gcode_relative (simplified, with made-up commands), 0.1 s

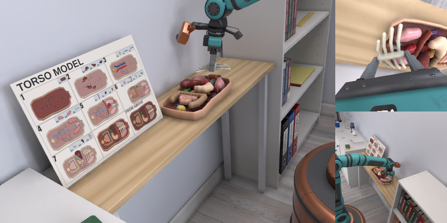R 616 -161 840, 17 0 -99, -7 100 -1, 72. Camera 411 1032 1292, 29 -83 -47, -96 -26 -13

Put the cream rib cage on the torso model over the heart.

G91 G1 X3.5 Y7.4 Z-0.4 A0.4 B-0.7 C-4.3 S70.8
